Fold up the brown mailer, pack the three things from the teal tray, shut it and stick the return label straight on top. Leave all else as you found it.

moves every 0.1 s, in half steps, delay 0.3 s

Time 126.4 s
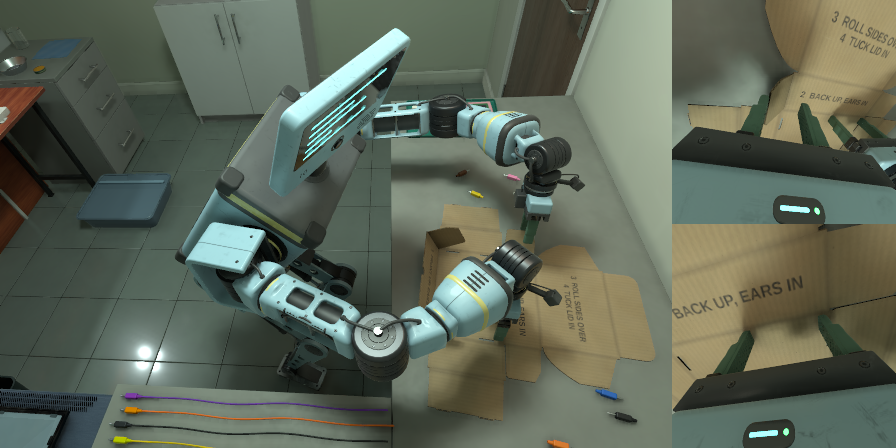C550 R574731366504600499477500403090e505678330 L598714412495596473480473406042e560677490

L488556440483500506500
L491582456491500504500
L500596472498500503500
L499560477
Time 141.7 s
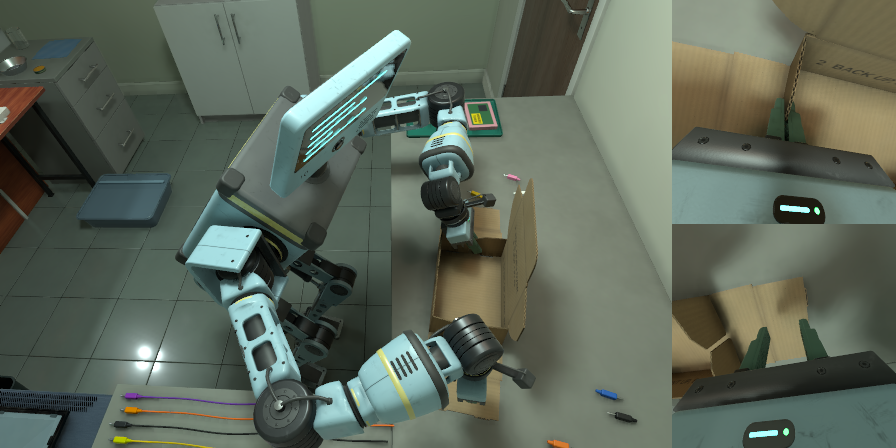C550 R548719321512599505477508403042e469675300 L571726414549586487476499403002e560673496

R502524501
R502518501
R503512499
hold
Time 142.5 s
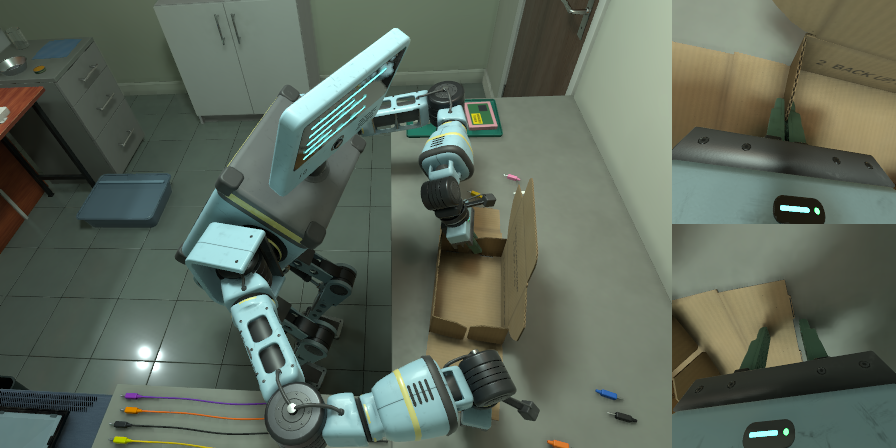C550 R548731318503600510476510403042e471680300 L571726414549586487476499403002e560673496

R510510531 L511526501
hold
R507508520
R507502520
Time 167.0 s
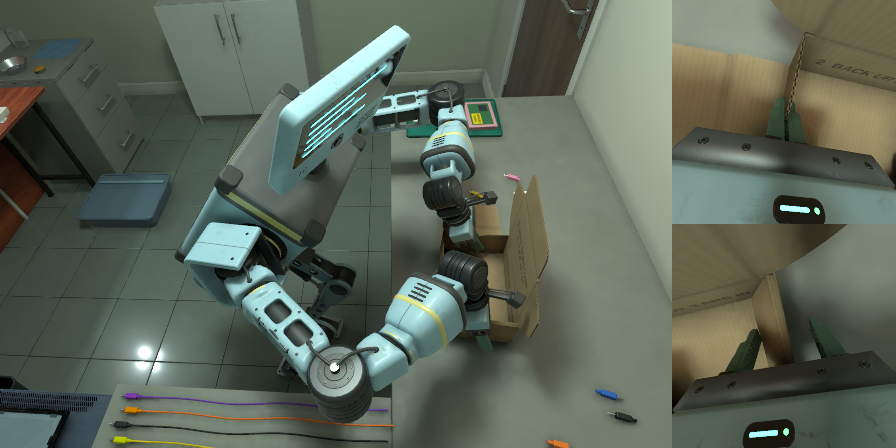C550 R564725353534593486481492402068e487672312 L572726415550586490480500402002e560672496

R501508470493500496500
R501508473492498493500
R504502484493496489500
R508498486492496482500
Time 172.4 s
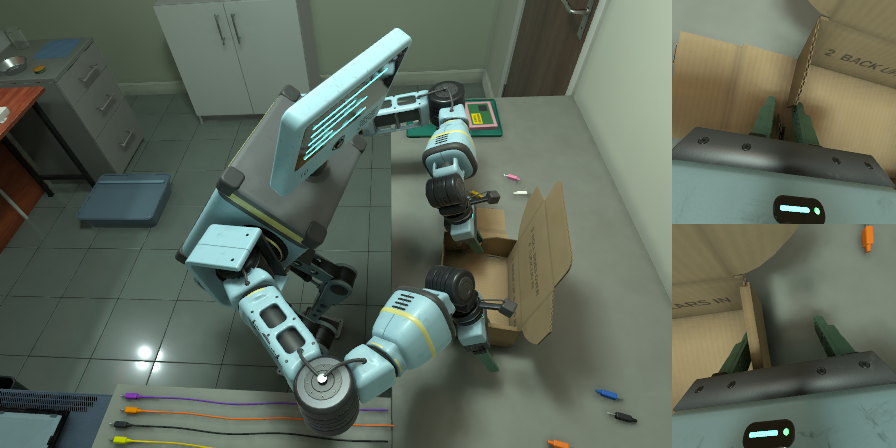C550 R565725344546585475482481404080e482673308 L572725415546588490480500402025e560672496

R499522497
R500528496496500500500
R500534496494500499500
R501538494
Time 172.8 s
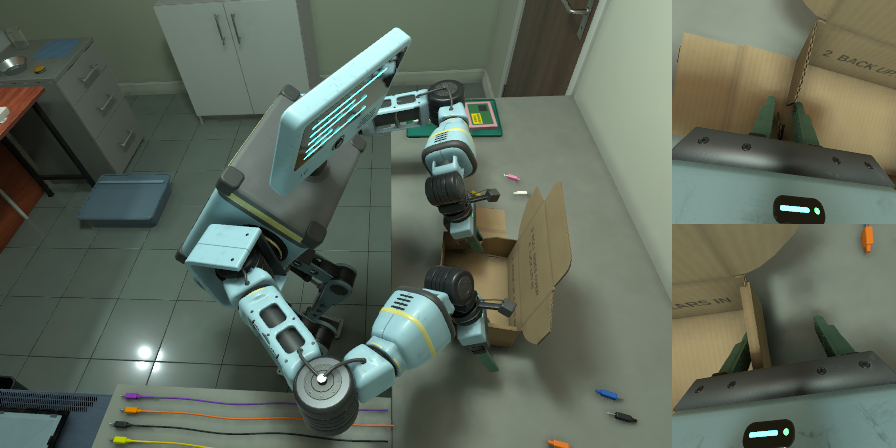C550 R565725344547585475482481404080e482673308 L571723415546588490480500402025e560672496

R501544494491500500500
R502546492
R502548492
hold
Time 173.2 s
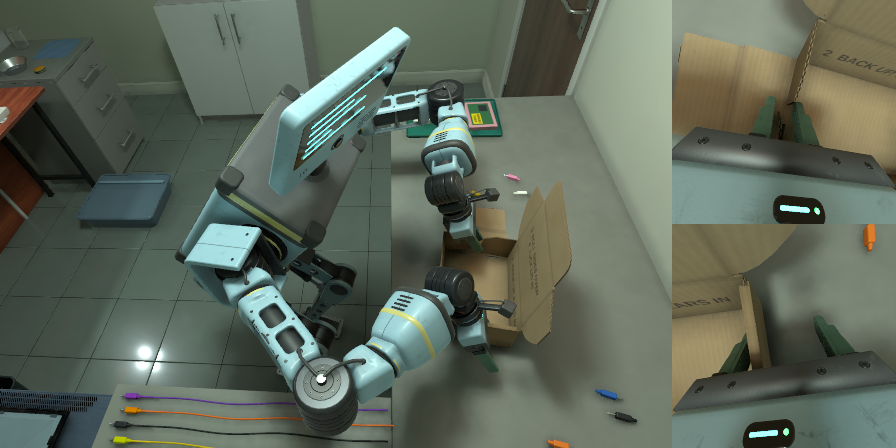C550 R565726344546585475482482403080e482673307 L571723415546588490480500402025e560672496

hold
hold
hold
R503544490
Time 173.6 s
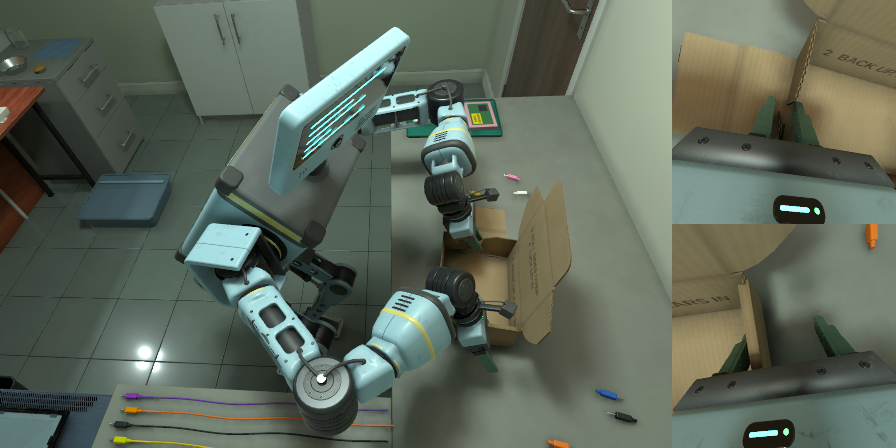C550 R565726344545586476482482403080e482674308 L571723415546588490480500402025e560672496

L505502496
hold
hold
hold
R503544490489502496512 L504504498
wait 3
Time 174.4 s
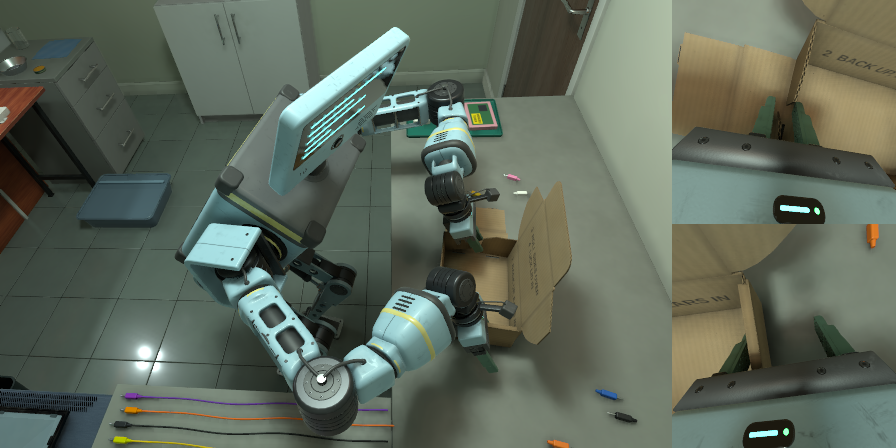C550 R565726344545586476482482403081e482674307 L571723415546588490480500402025e560672496

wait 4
R503538490487500495490
R504534489487500495484
R502534488 L504502498
R502534485490502494494
R503534483
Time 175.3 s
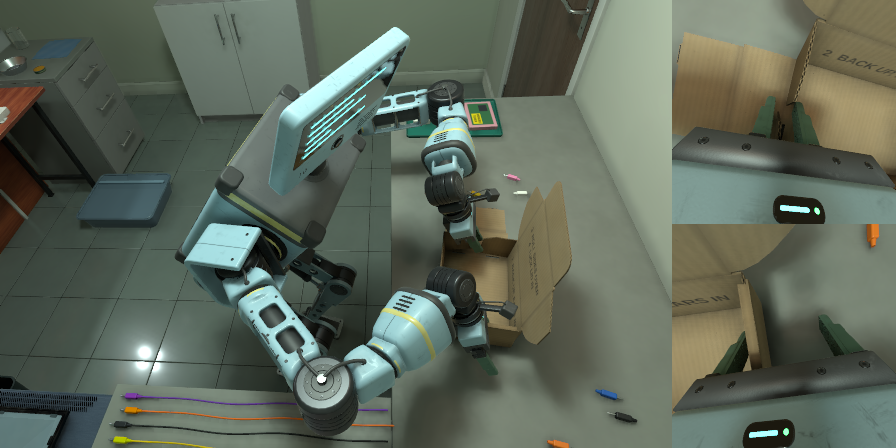C550 R565726344544586476482482403086e482674308 L571723415546588490480500402025e560672496

R503534483
hold
hold
hold
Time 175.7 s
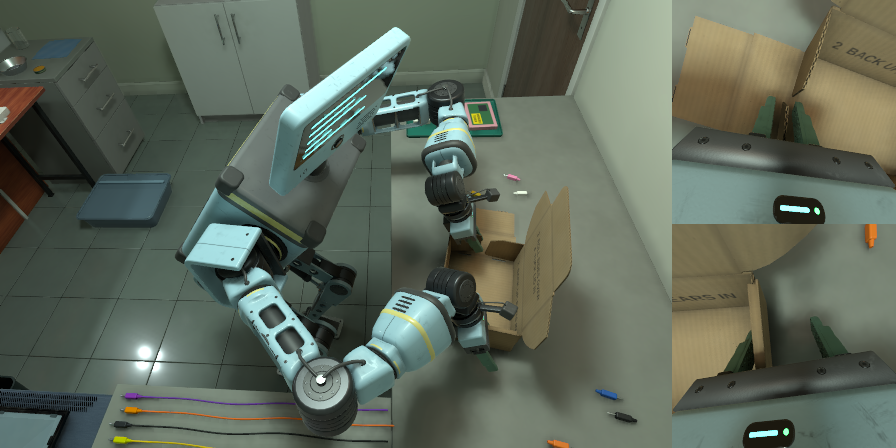C550 R565726344545586476482482403071e482674307 L571723415546588490480500402025e560672496

L511502488498508495511
L519502479499514490500
L526504478499514490500
L530504480498510495500
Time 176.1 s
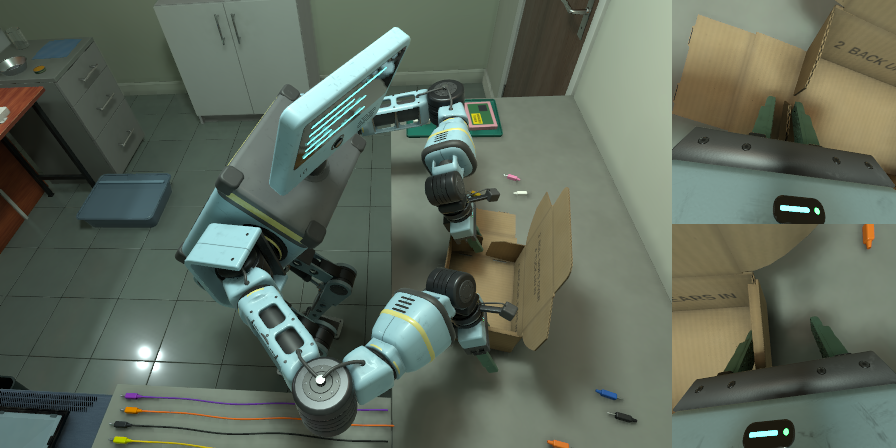C550 R565726343545586475482482403071e481674307 L572723415547588490479499402027e560672496

L530504483499506497500
L528504483499504497500
L518504489
L507502495501502498500
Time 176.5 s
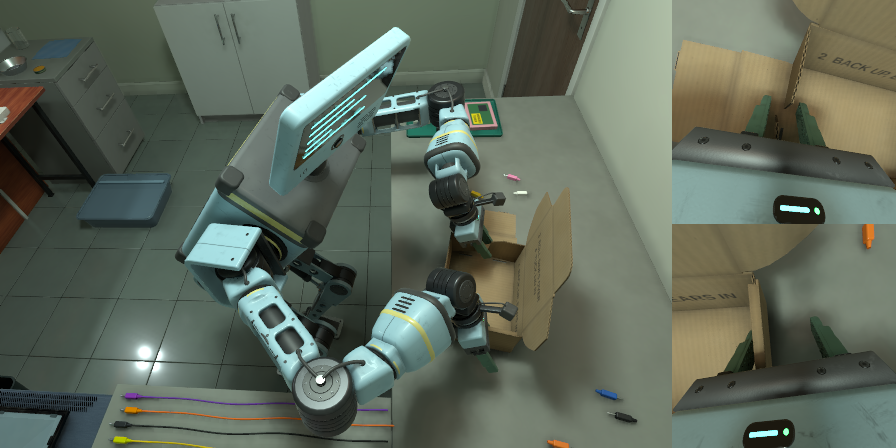C550 R565726343545586475482482403071e481674307 L577723411551585484470500404036e560673495

hold
L502502497500500500497
L504504498500500500496
L504504498500500500497
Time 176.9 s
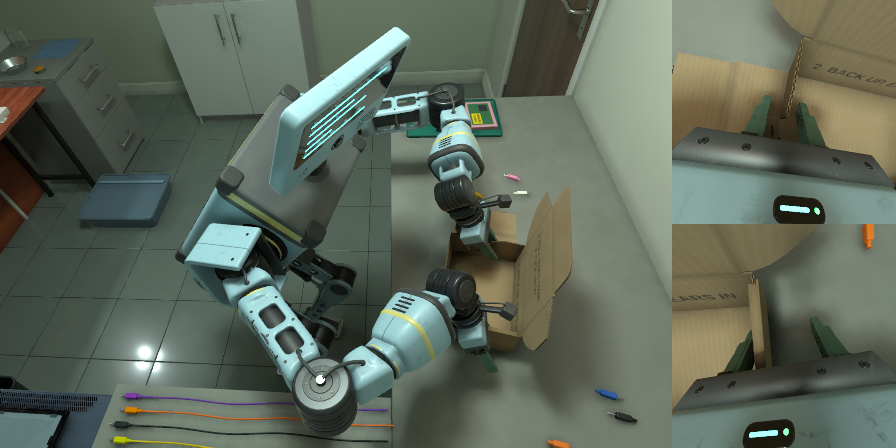C550 R565726343545586475482482403071e481674307 L580723409552584483468500405036e560673495

hold
L501502498499500502497
hold
L504502498502500501497
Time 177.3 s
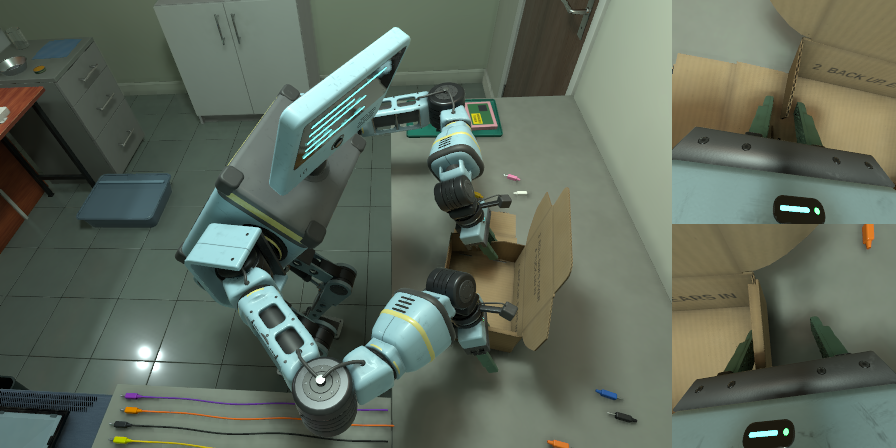C550 R565726343545586475482482403071e481674307 L580724409552584483469500405030e560673495

hold
L502502497500500500497
hold
L502504497500500500497
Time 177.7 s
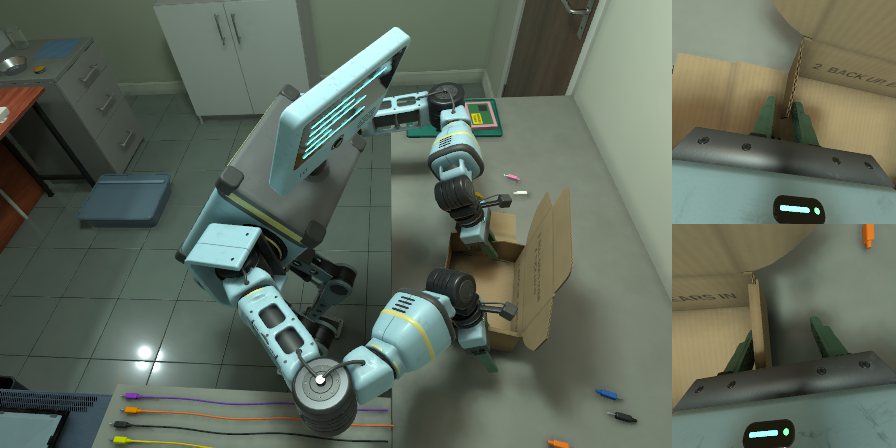C550 R565726343545586475482482403071e481674307 L580724409551584483468500405024e560673495

hold
L501504498500500500497
hold
L504502498502500501497
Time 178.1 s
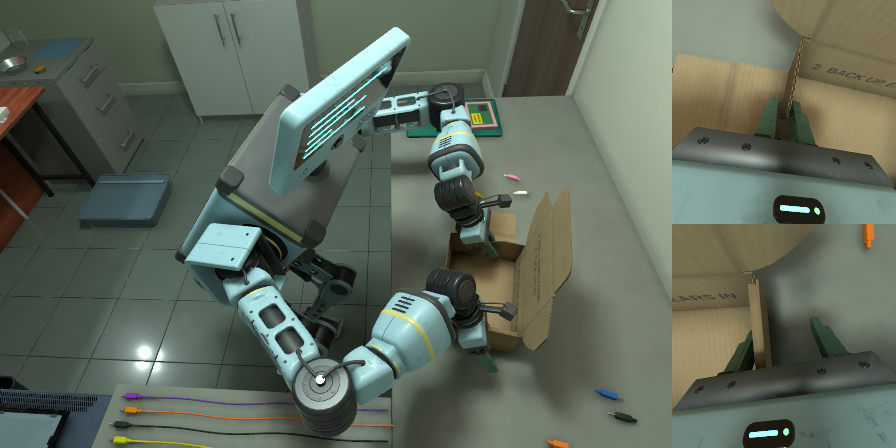C550 R565726343545586475482482403070e481674307 L580723409552584483468500405018e560673495

hold
L504502498500500500497
hold
L504502498500500500497
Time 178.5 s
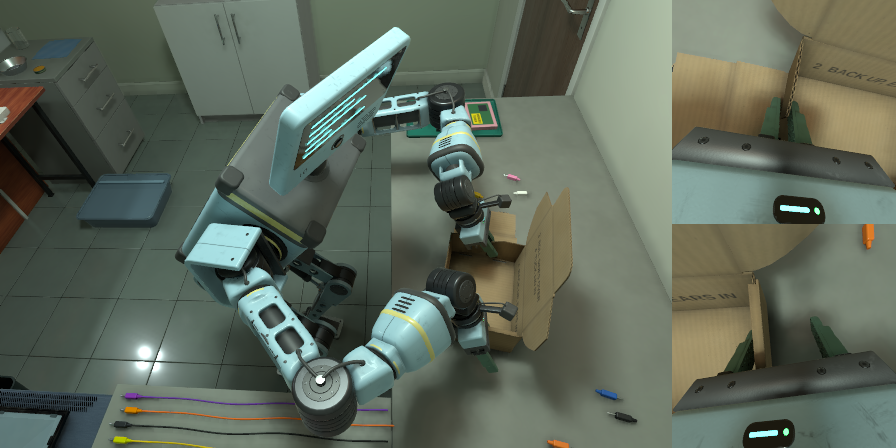C550 R565726343545586475482482403071e481674307 L580724409551584483468500405012e560673495

L502502497
hold
hold
hold
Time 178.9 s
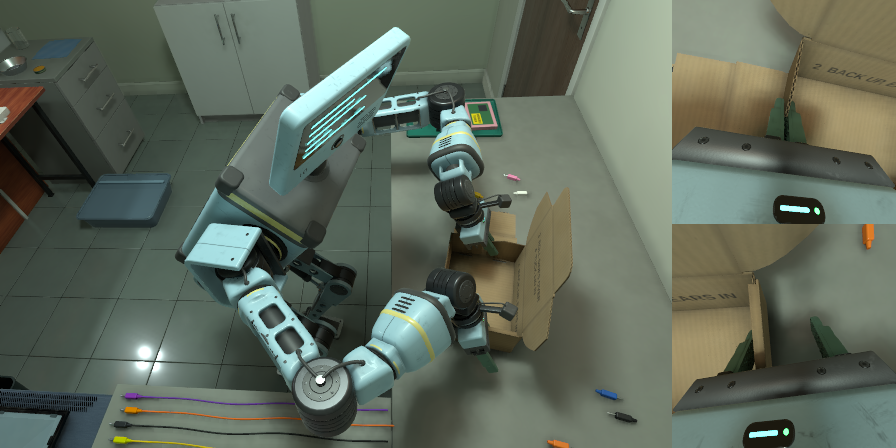C550 R565726343545586475482482403071e481674307 L580724409552584483468500405003e560673495

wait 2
L503510499
L503518499
L501524498
L501532498e501506498
L501540498
L501546498
hold
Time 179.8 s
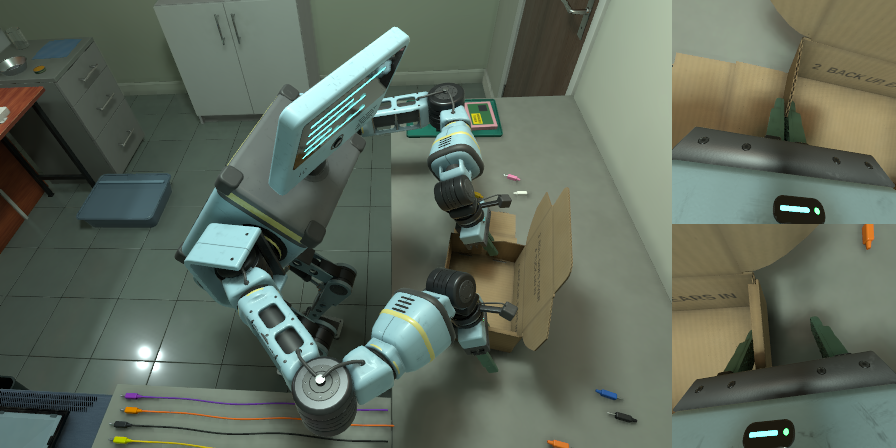C550 R565726343545586475482482403071e482674307 L580724409552584482468499405003e560674495

hold
L500540500503500499496
hold
L497540501
L497540501503500499509
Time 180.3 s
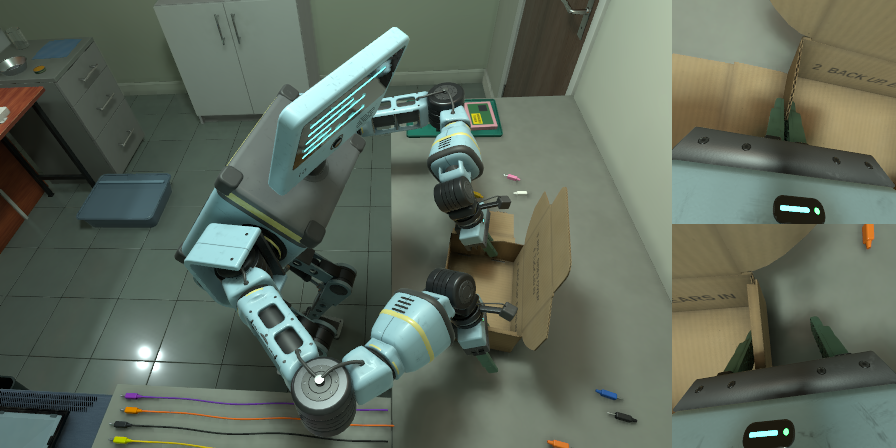C550 R565726343545586476482482403071e481674307 L579725409551584482469499405003e560673495

hold
hold
L501538498501502498500
hold
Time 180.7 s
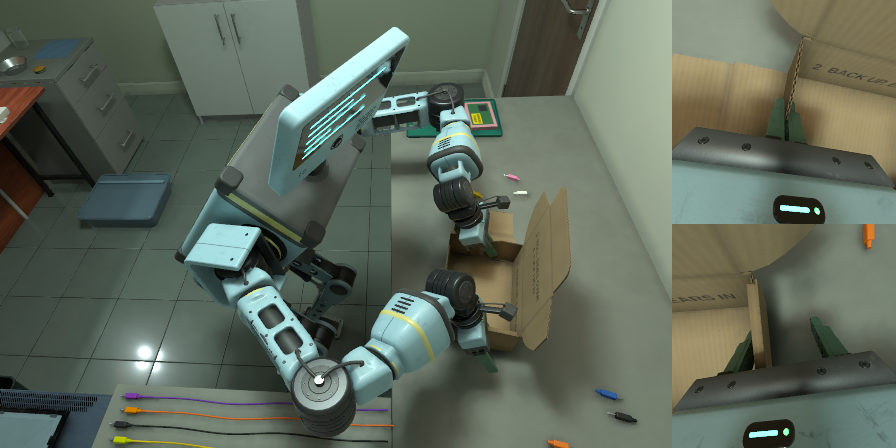C550 R564726343545586476482482403071e481674307 L579725409551584483469499405003e560673495

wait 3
R503524490
R502514492489502496496e502498501
R504514498491504495500e503498502
R505516503497506494496e505502503
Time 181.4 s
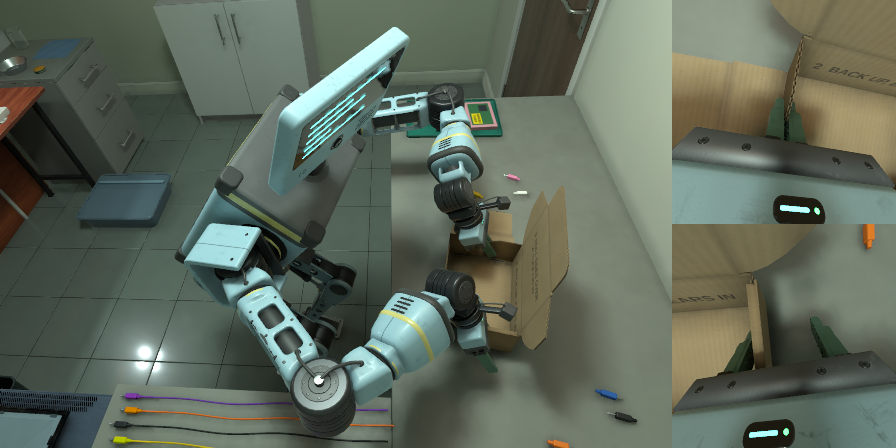C550 R564726343545586476482482403071e481674307 L579725409550585483469499405003e560674494

R507518511503510495500
R509520517506512494496
R511522522507512495500
R510522526506510497496
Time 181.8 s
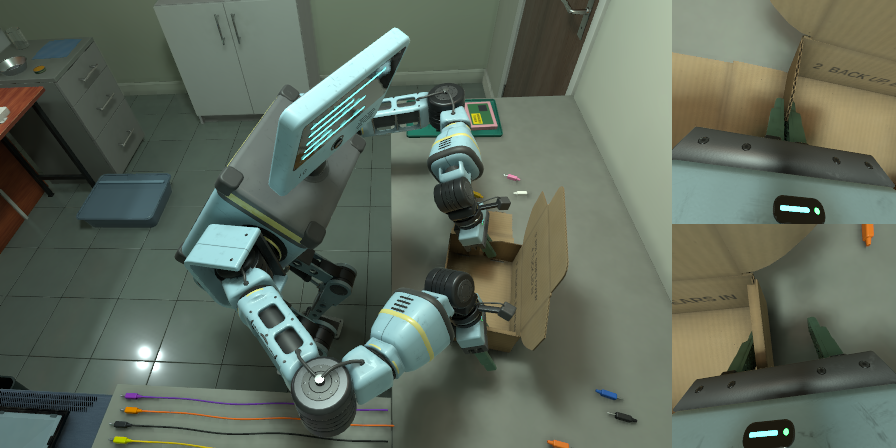C550 R564726343545586475480483404064e481673307 L579725409550585483469499405003e560674495

R512522527505510496500
R511522525504512498496 L501534494499500497509
R510522519
R510520515497510498496 L499534490
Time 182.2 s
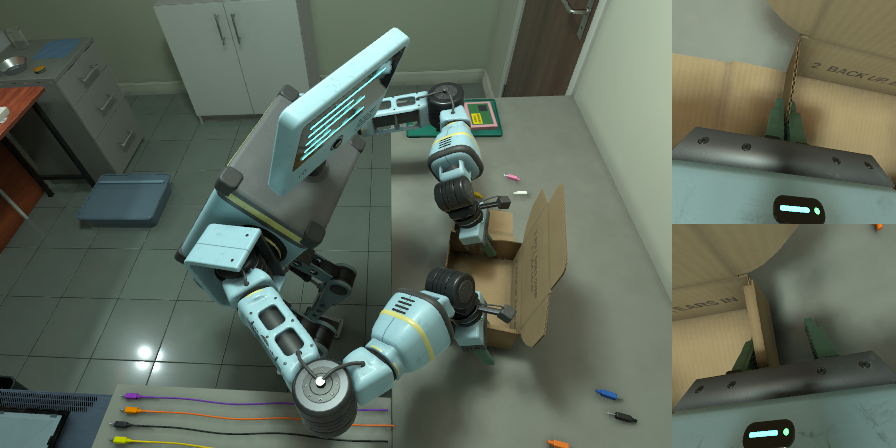C550 R565727346545587481475492404056e482674307 L579725410550585483468500405004e560674496

L499534490499500497509
R509518512492510498496
L499534493499500497509
R509518508492510498496
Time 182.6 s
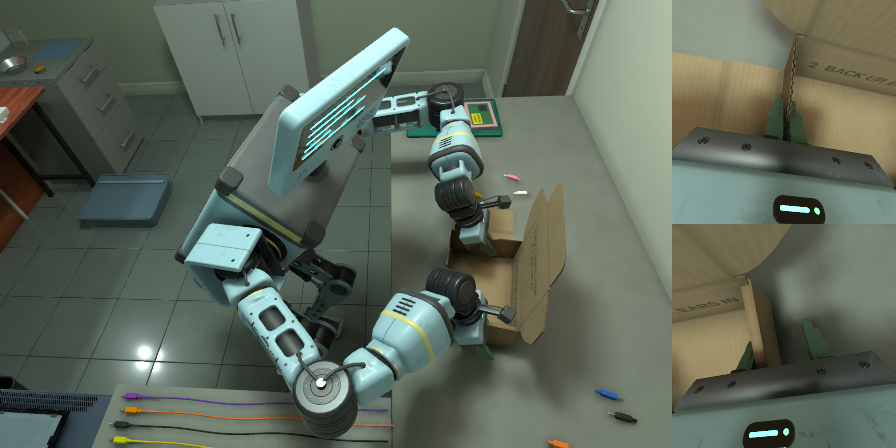C550 R565727348545588484473496404048e482675307 L579725410550585483468500405006e560674496

R508518507
R507518504491512500496
hold
R508518502491514500496
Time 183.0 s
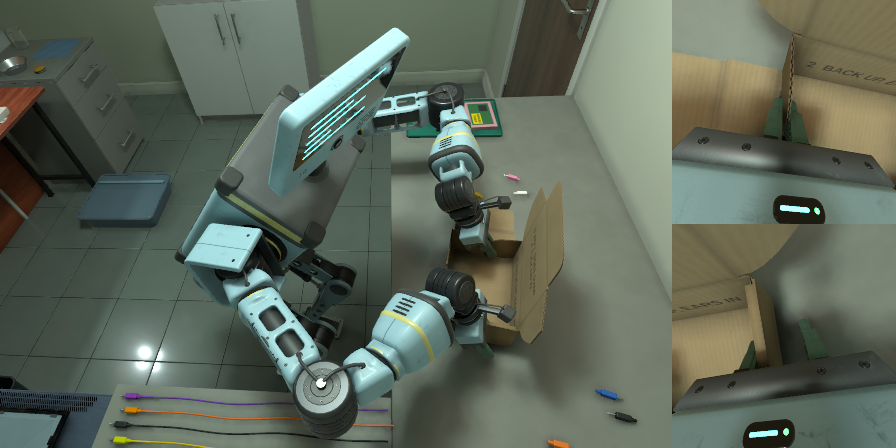C550 R565727349546588485475497403042e482676307 L579725410550585483468500405007e560674496

hold
R508518502492516498500
hold
R507518499492516498496
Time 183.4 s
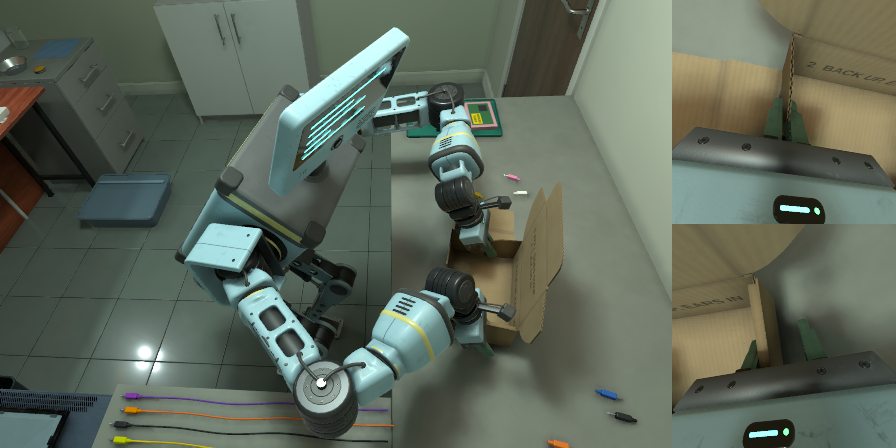C550 R565727349546588485476496403040e482676307 L579725410550585483468500405007e560674496

hold
R507518499
hold
R507518499492518498506
hold
L498532495
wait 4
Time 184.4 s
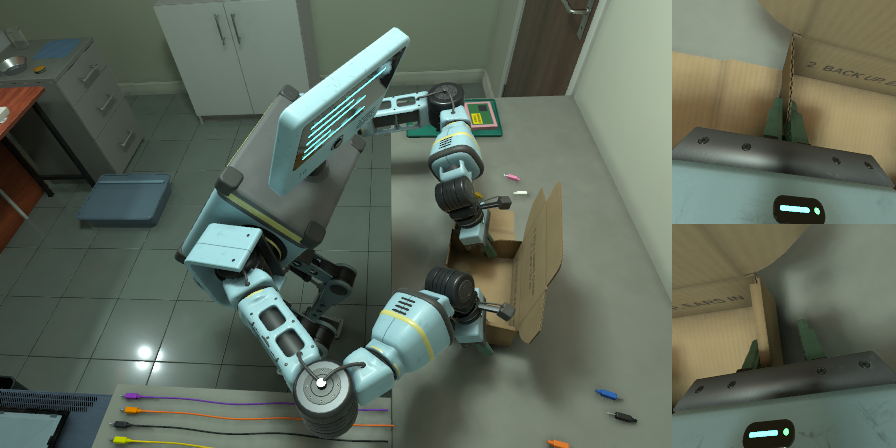C550 R565727349546588485477496403038e482675307 L579725410550585483467500405007e560674496

hold
hold
hold
hold
hold
hold
hold
hold
hold
hold
hold
hold
R508518498492518498506
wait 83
R508518498494518499506
hold
hold
R508518498494518499506
hold
R506514497496518500510 L498530495500498496490
R503502499498518503500 L498524495
R492490507504518509489 L498518495
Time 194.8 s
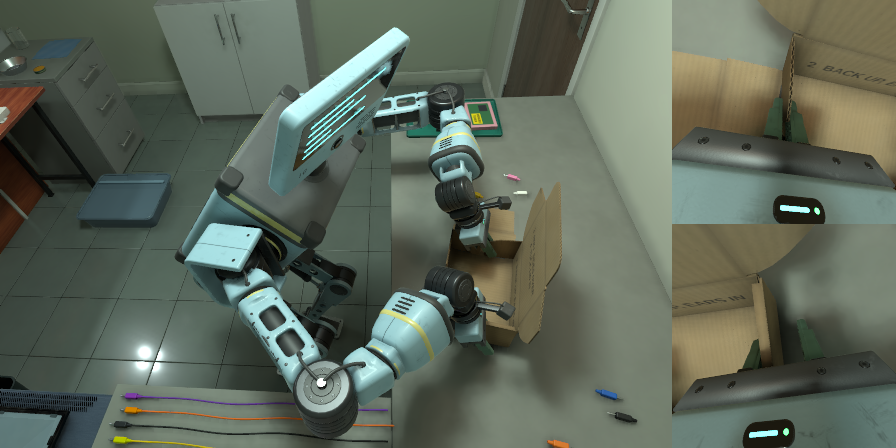C550 R565727350546587485477496403036e482675307 L579726410550585483468500405007e560674496

R480476519511514518500 L495514488
R467470522515512527500 L494510490
R462470515512516532500
R470474513508516527467e517472514
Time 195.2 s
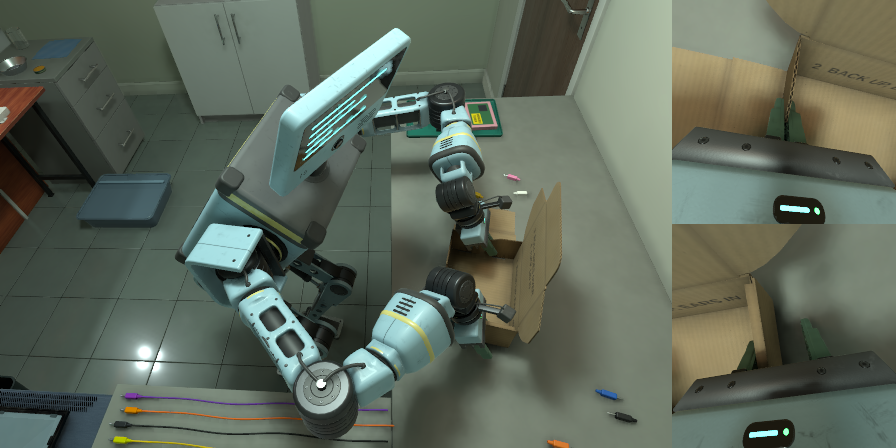C550 R564727349543589486474497403043e481675307 L580726410550585484470500405003e560674496

R484482507
R494496499501508507500
L512510507
L509510508502498492540
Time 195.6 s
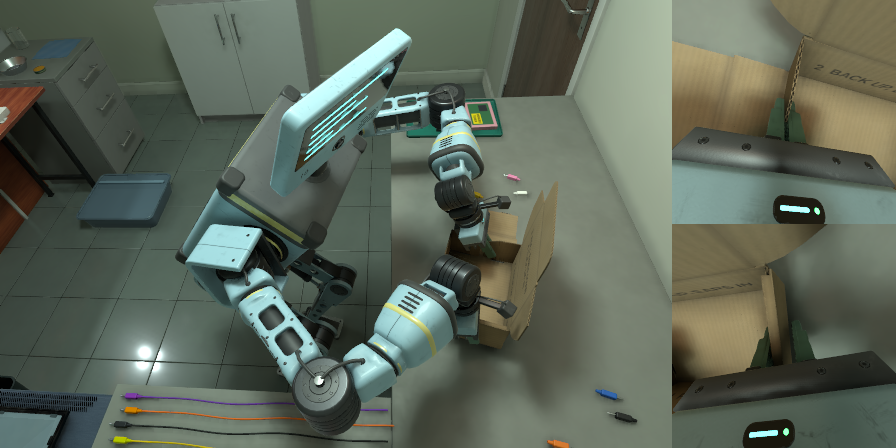C550 R557722353528596493473501404016e482672308 L578725409549585481467497405002e560674495

L509510508504498493500
hold
L506512501
hold
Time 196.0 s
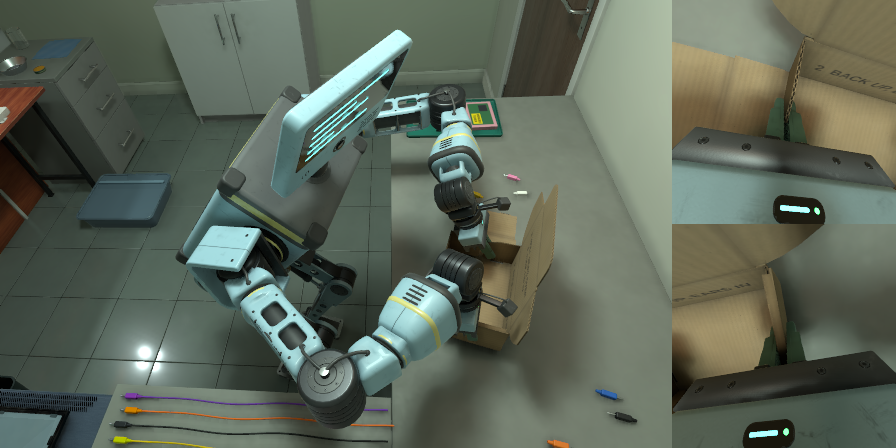C550 R556722352524596487467496406009e484670310 L578725409549585482468498405011e560674495

hold
L502502501
L499482502
L489456503e496474507
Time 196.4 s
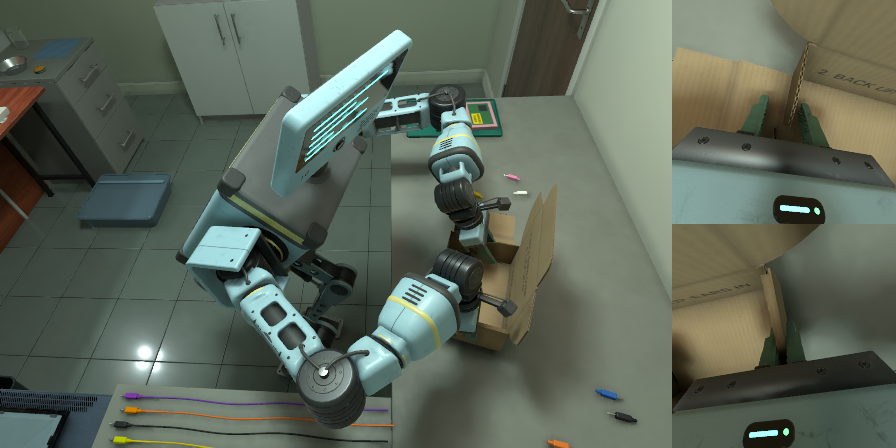C550 R556722352524596487466496406008e484670309 L579726409550585483469500405042e560674495

L472432509e493458508
Re499498497 L467422522499500502500e491454520
L483436543503500511500
L510460563507500520500
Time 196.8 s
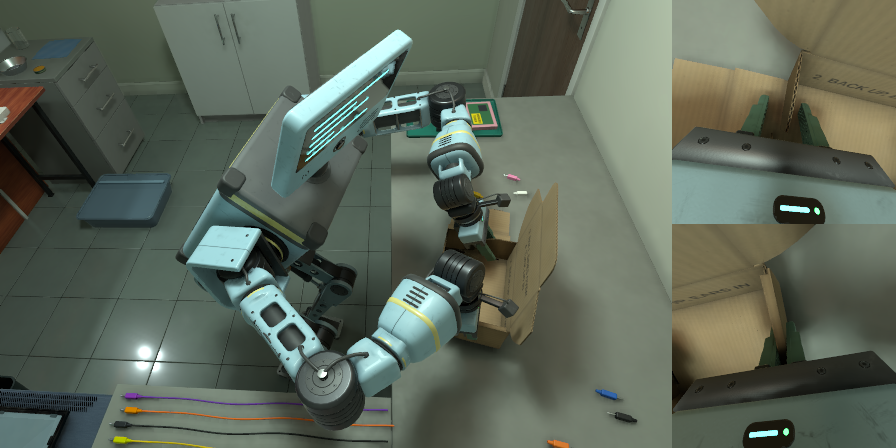C550 R556721353524597492469499405008e483670309 L578721410550585483469500405042e560671495

L536488578509500528500
L547512584509500533500
L546530581508500534500
L538542574504502537500
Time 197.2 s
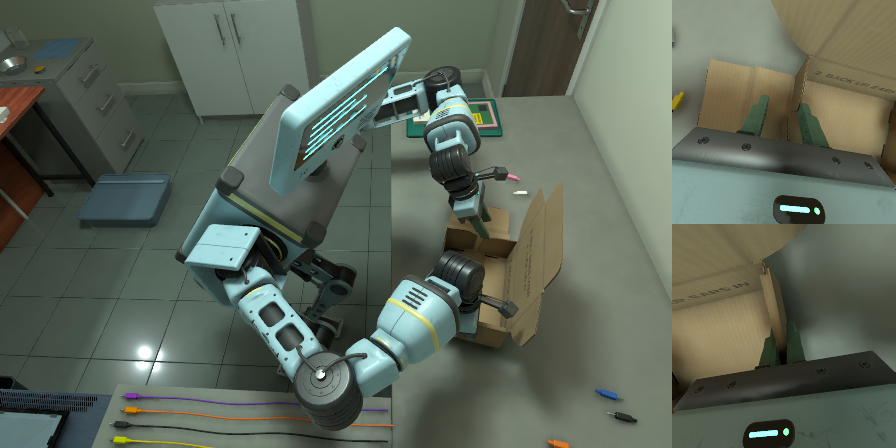C550 R556721353524597492469500405008e483670309 L574707418545588485469500405042e558664503

L532554569502502538500
L528562560500502537500
L521568549500500532500
L513562530502500522500e501524507
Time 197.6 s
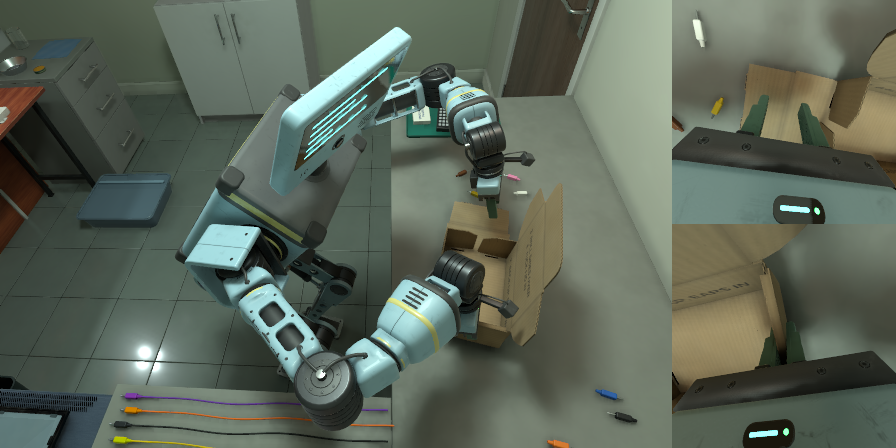C550 R556721353524597492469500405008e483670309 L584713436520597490468497405042e557670516

L505548512
L500532500
L498524499
L500516500500500500500
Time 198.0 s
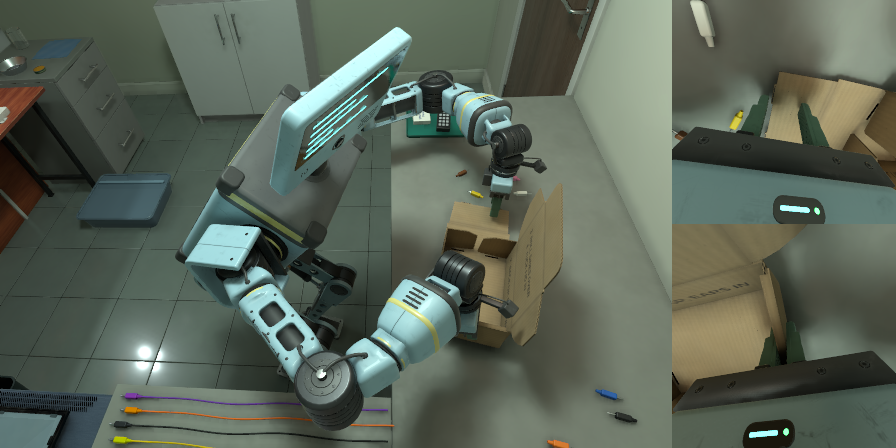C550 R556721353524597492469500405008e483670309 L588726446497599490469490406042e557678520

hold
hold
L497496501
L494482503
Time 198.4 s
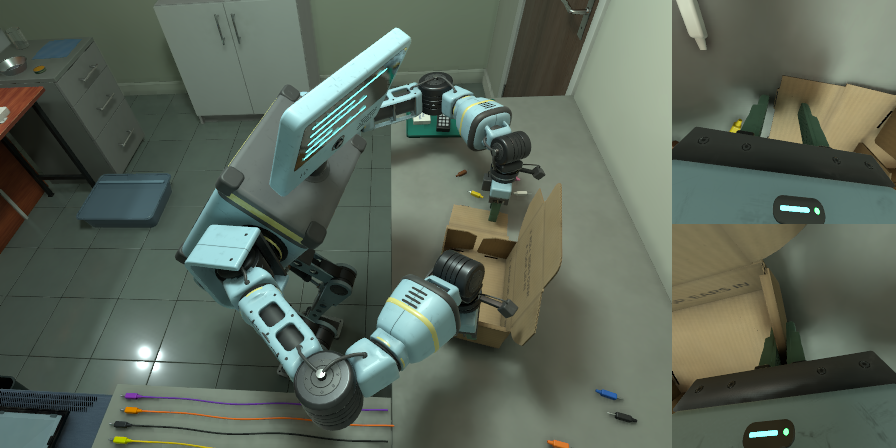C550 R556721353524597491469499405008e483670309 L588730446497599490469490406042e557680520

L483484506498504499500
L473500508
L480512507500502500500
L495516502
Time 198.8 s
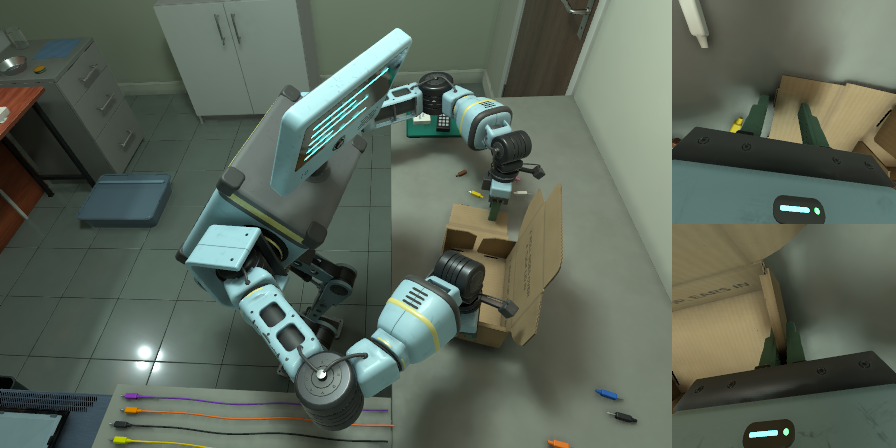C550 R556721353524597492469500405008e483670309 L588729446496599491469490405042e557679521

L500516500
L500514500
L500514500
hold
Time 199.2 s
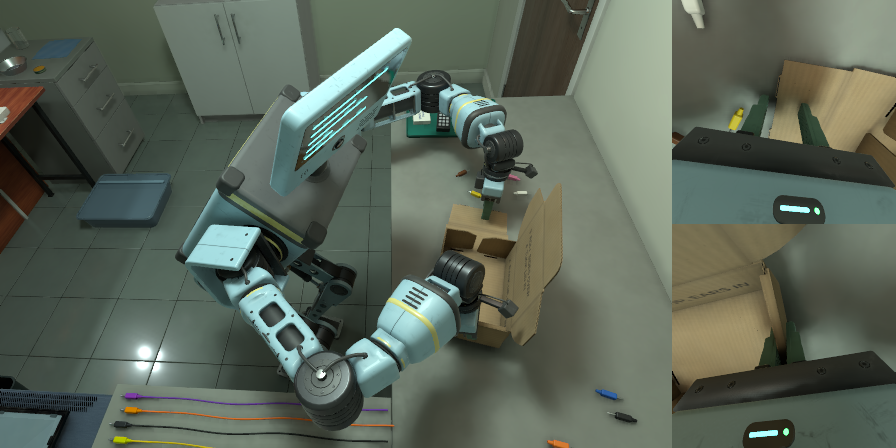C550 R556721353524597492469500405008e483670309 L584730448496599490467490406042e556680523

hold
L496514491
L490514481
L486514472
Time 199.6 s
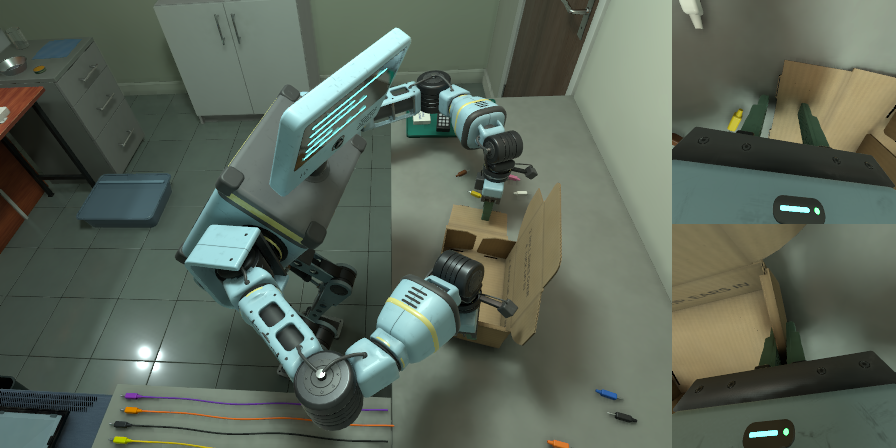C550 R556721353524597491469499405008e483670309 L584730447497600491467490406042e556680523

L485512466
L487512474
L490512481
L491506483
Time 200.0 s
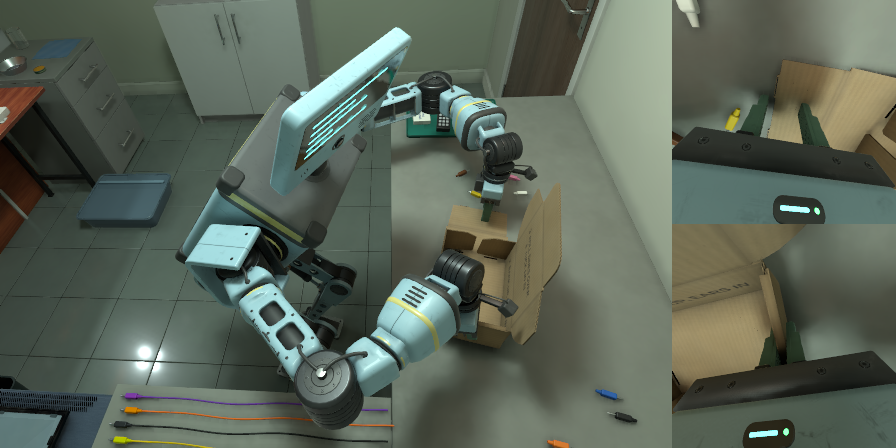C550 R556721353524597491469498405008e483670309 L584730446497600492467492406043e557680521

L491500483
L493494484
L494486485
L494478485
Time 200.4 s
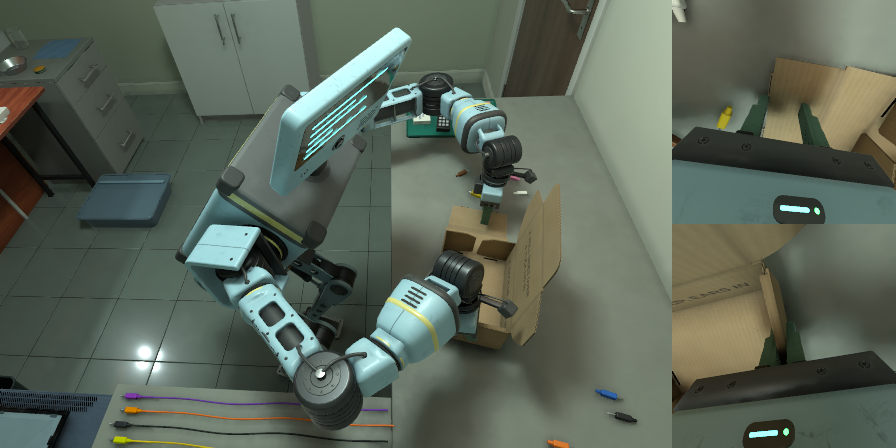C550 R556721352524597490469498405008e483670309 L583730444497600493467492406043e557680520

L493472484
L492466482
L490464476492502502500
L489462471483502506500
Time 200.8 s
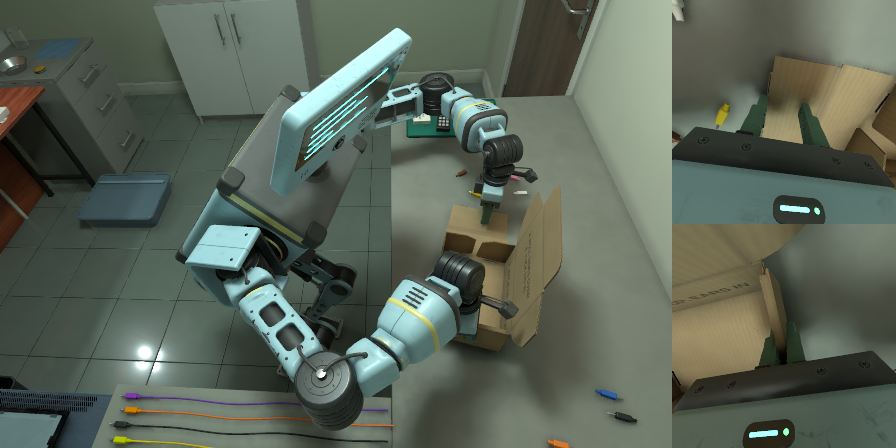C550 R556721351523597489469497405008e483670309 L582728443497600492468492406043e557679519

L486462464474502509500
L484466459468502512500e497504514
L483472453464502514500e497510514
L481480448463500513500e499520511
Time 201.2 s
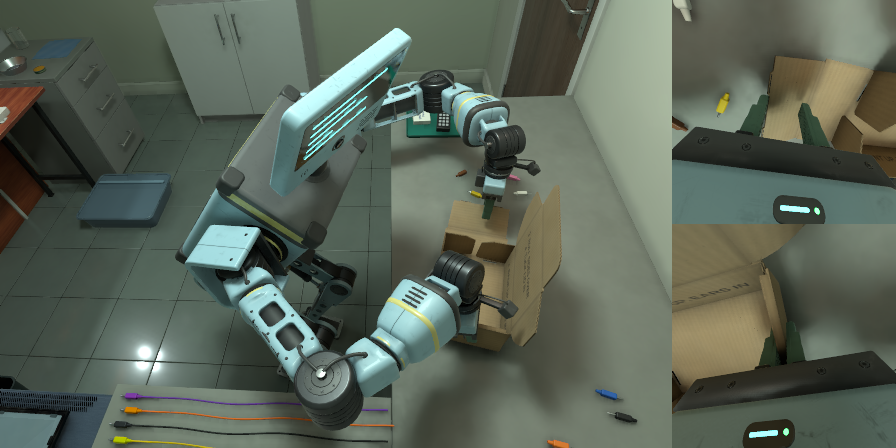C550 R556721351524597489469496405008e483670309 L581720441496599488468488406043e557676518

L479490444464500514500e500526504
L478506442466502515500e502532501
L479520440467502514500
L483538453478500511500
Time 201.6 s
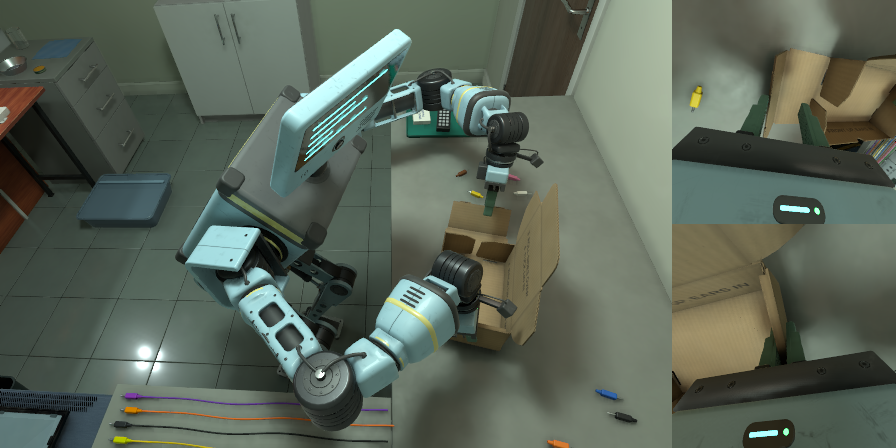C550 R556721351525596488469497405008e483670309 L579711433489594467469465412042e557677521

L489548471487498507500
L501550498503494495500
L508526514514490480500
L513518526519488470500
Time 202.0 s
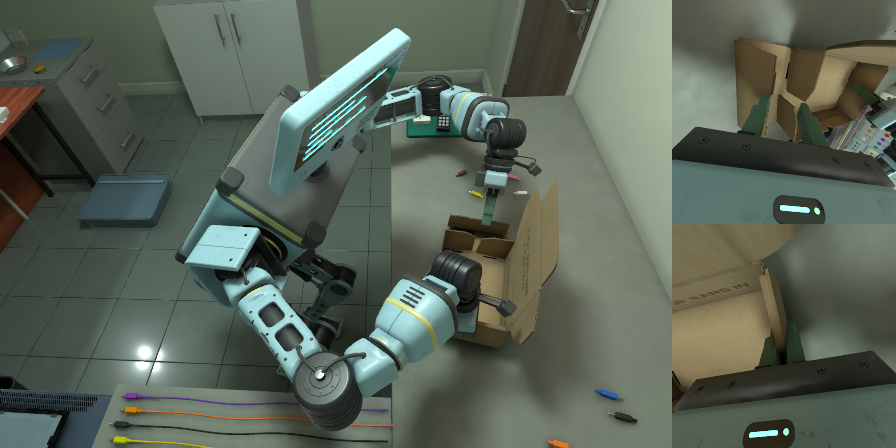C550 R556721353526596491469499405008e483670309 L575710421482583447472444422041e557682520

L517518530522488469500
L517516530524492474500
L513512530525496480478
L511510534525498480500
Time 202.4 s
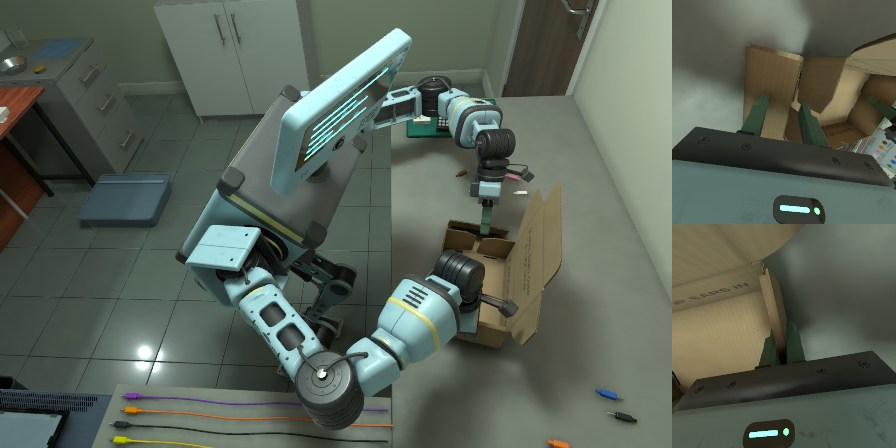C550 R556721353524597491469499405008e483670309 L576718423496588452471453417042e556682522

L512510536524498482463
L508508523515498490500
L502504508
hold
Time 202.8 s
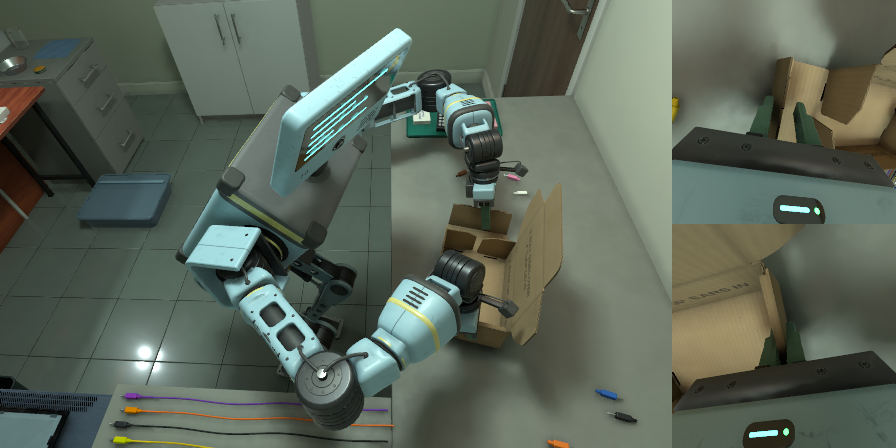C550 R556721353524597491469499405008e483670309 L579721431514594469468475409022e556678522

hold
hold
R499506497501498498500 L500506500502504497500
R498514499500498496500 L499512502501504494500
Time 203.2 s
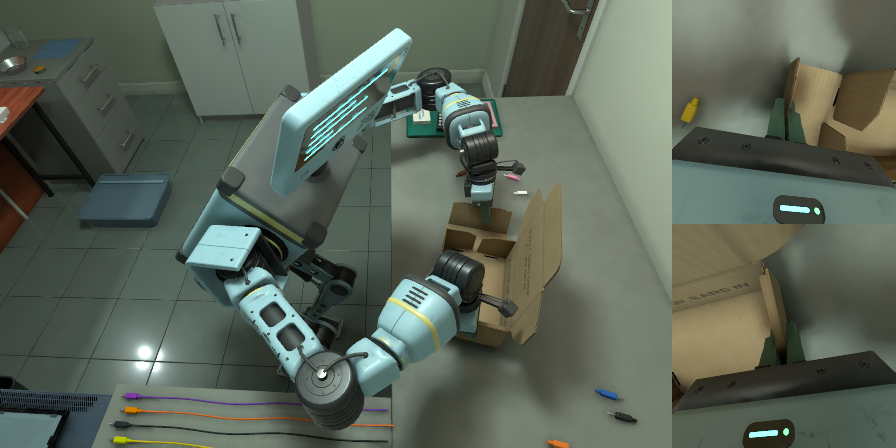C550 R556721353524597492469499405008e483670309 L580722433518595476469482407002e556677522

R498518499501498494500 L499516502
R498516499502498497500 L497516501500504496500
R501510498 L497510498503500495500
L494500494503498495500
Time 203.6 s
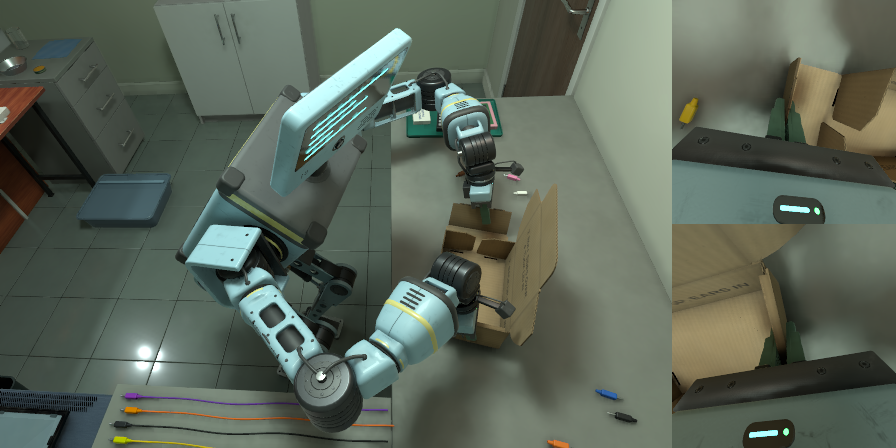C550 R556723353526596491469500405008e483671308 L580723433521595475468483407002e556677522

L494482490503498495500
R502508501500500496500 L495462484503500495500e503470479
R502508501 L494450474506500494500
L490448465506500494500
